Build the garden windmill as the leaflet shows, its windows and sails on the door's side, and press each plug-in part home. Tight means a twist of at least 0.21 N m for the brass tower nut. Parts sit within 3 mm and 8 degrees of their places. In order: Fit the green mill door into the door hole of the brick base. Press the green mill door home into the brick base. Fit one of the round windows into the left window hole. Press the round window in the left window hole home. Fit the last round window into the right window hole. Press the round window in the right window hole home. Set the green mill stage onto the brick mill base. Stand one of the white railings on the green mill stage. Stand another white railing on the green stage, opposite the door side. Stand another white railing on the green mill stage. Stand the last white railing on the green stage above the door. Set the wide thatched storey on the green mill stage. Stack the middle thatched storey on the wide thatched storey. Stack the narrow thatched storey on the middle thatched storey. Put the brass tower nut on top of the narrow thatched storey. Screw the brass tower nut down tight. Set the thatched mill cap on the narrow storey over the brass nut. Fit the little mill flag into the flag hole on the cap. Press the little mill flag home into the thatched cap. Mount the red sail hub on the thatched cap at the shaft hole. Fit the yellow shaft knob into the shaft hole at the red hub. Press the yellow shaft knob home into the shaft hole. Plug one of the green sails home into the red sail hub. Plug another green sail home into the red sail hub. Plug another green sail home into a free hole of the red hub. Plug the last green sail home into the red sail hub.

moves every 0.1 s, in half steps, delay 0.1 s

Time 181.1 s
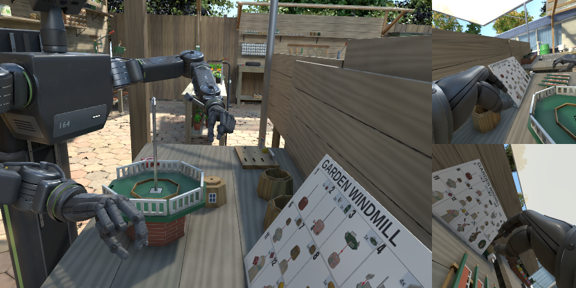C518 R475573348558566453573432495022t513522604i520557606m506557606r492534556l482533550e366533343 L507558449488572432435546560009t512476604i513446605m505463562r492466555l482467550e479516559

L566508623504448493500e436506569
L565510622508448494500e439512561
L565514619511450500500e442528555
L566518620514450503500e448530544
L568522619516454507500e456530538
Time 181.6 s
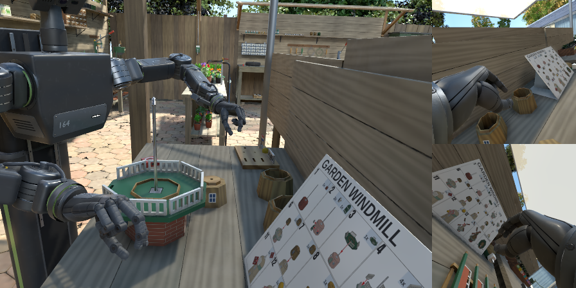C518 R475573348558566453573432495022t513522604i520557606m506557606r492534556l482533550e367532342 L522559474516575435419547534009t512476604i513446605m505463562r492466555l482467550e465520575

L568524619517456509500e462524530
L568528619518460513500
L568530619518464516500
L569534617516466518500
L568536616516470521500
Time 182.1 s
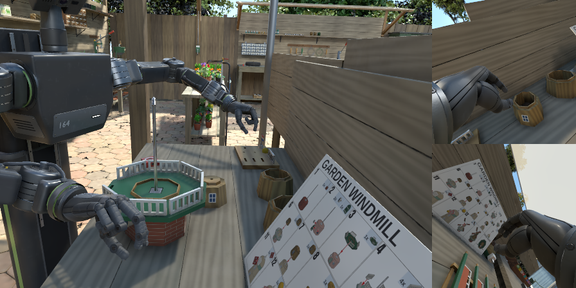C518 R475573348558566453573432495022t513522604i520557606m506557606r492534556l482533550e367532342 L537566499527583452408537514009t512476604i513446605m505463562r492466555l482467550e457525581

L568542616514472523500
L568544613513476524500
L566550612510480524500
L566552612506484525500
L566558612503486525500
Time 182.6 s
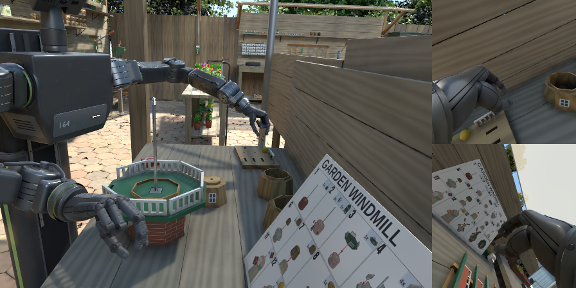C518 R475573348558566453573432495022t513522604i520557606m506557606r492534556l482533550e367532342 L551576524519591463402520500009t512476604i513446605m505463562r492466555l482467550e458525581

L568560610503488525500
L562556602503490523500
L554546588503492520500
L540534565501494516500
hold
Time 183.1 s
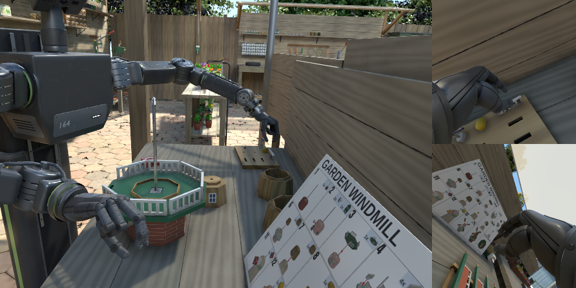C518 R475573348558566453573432495022t513522604i520557606m506557606r492534556l482533550e367532342 L563587545505594465400502493009t512476604i513446605m505463562r492466555l482467550e466525574

hold
hold
L500498500
hold
hold
L499516496501500499500
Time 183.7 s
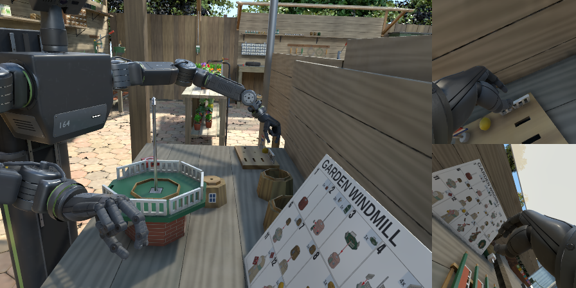C518 R475573348558566453573432495022t513522604i520557606m506557606r492534556l482533550e366532342 L565589548503594466400500492009t512476604i513446605m505463562r492466555l482467550e470526571

L500534492
L500548489
L501550487
L499546490
L499540493
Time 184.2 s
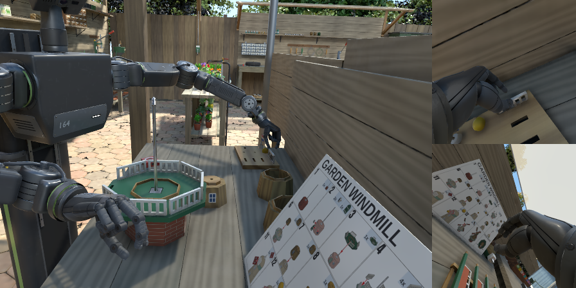C518 R475573348558566453573432495022t513522604i520557606m506557606r492534556l482533550e367532342 L566596546503594466400500492009t512476604i513446605m505463562r492466555l482467550e472529569

L499528496
hold
hold
hold
hold
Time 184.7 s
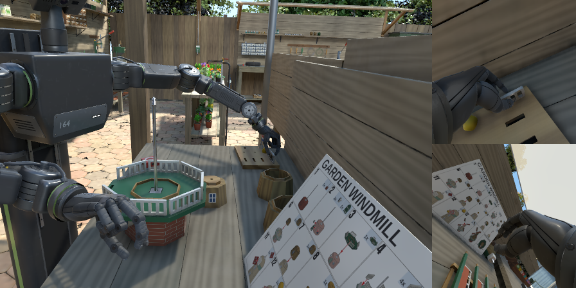C518 R475573348558566453573432495022t513522604i520557606m506557606r492534556l482533550e366532342 L566602546503594466400500492009t512476604i513446605m505463562r492466555l482467550e473531568

hold
hold
L497496497
hold
L497498497
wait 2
Lt500496500i500505500
hold
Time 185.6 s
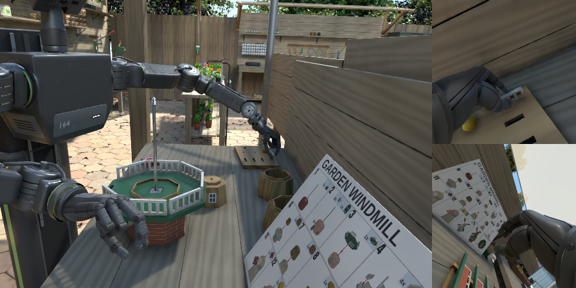C518 R475573348558566453573432495022t513522604i520557606m506557606r492534556l482533550e366532342 L566602545503594466400500492009t512476604i513446605m505463562r492466555l482467550e473531568

Li501505500
Lt501496500i501506500
Lt500497500
Lt500497501i500506500
Lt500499500
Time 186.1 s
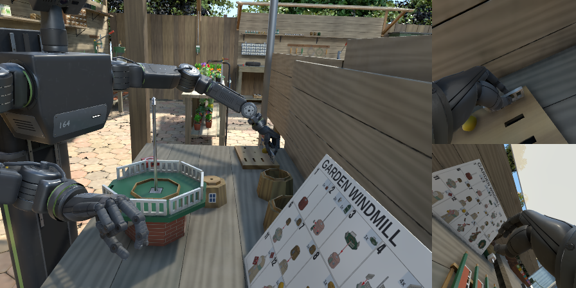C518 R475573348558566453573432495022t513522604i520557606m506557606r492534556l482533550e366532342 L566602545503594466400500492000t513470604i514453606m505463562r492466555l482467550e473531568

Lt501496499i501506498
Lt501491496i502509496m500500498r500500498l501499498
Lt501487495i502511495m500500497
Lr500500497
Li502511496m500500497l500500498
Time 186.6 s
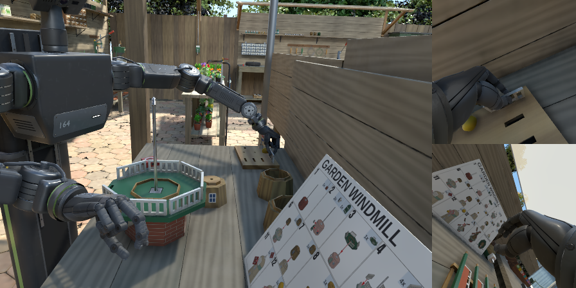C518 R475573348558566453573432495022t513522604i520557606m506557606r492534556l482533550e366532342 L566602545503594466400500492000t513469604i514456605m505463560r492466554l482467548e473531568

Lr500500498
Lm500500497r500500498l500500498
hold
Li501512495m500500498r500500498l500499498
Lt502489496m500500498r500500498
hold
L497492500m500500498r500499498l500499498
L497468500
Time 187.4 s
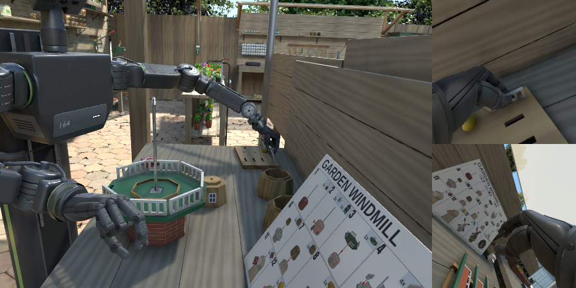C518 R475573348558566453573432495022t513522604i520557606m506557606r492534556l482533550e366532342 L566602545503594466400500491000t513469604i516456606m505463555r492466549l482466545e473531568

L496442499
L494422494501502496500
L489414489504502493500m500499499r499499499
L482414476507506487500
L473412462511508480500
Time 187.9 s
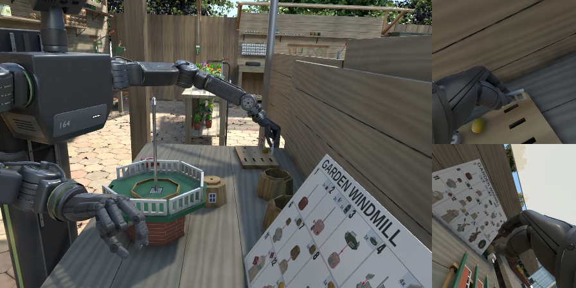C518 R475573348558566453573432495022t513522604i520557606m506557606r492534556l482533550e366532342 L565591544504594467400502492000t513469604i516456606m505463553r492465548l482465543e470527571

L462408448516514473500
L453400436518516465500
L449400429521518462500
L448406428521518462500t503489496r500499500
L449422429521518462500
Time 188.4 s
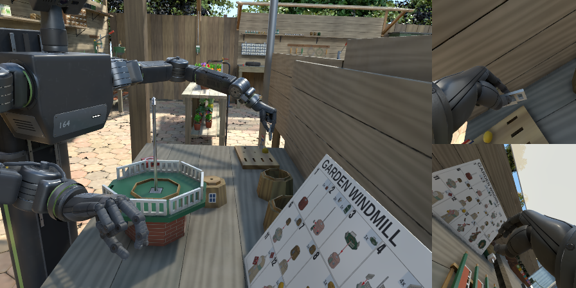C518 R475573348558566453573432495022t513522604i520557606m506557606r492534556l482533550e367532342 L558572534521595477402522502000t513469604i516456606m505462552r491465547l482465543e460524579

L452442432520518463500
L452464432520518463500
L452484432520518463500
L448504428523518460500
L446522426523520458500
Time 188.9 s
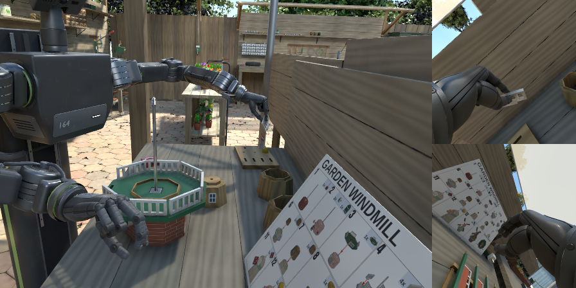C518 R475573348558566453573432495022t513522604i520557606m506557606r492534556l482533550e367532342 L549560520543589487413545519000t513469604i516456606m505462552r491464547l482465543e455525582

L442544419525522455500t504489496
L441558415524524453500e538508479
L444562421524522456500
L452552432518518462500
L468534456511512475500
